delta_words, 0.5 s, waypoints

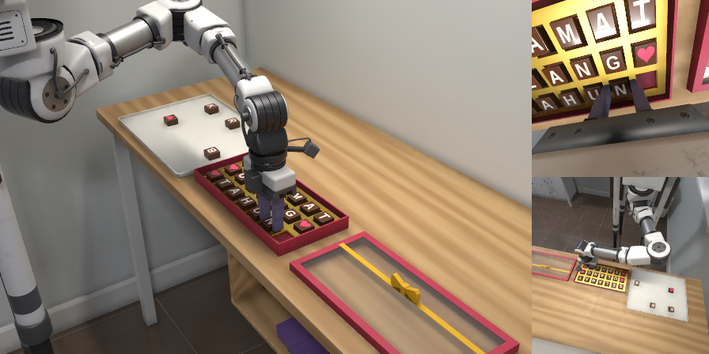R -18 679 1025, 1 100 0, 53 -1 -85, 35. Base. Camera 706, -2 50 87, 100 4 0

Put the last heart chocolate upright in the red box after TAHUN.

R left 4 up 24 away 7 open 1 B500500500
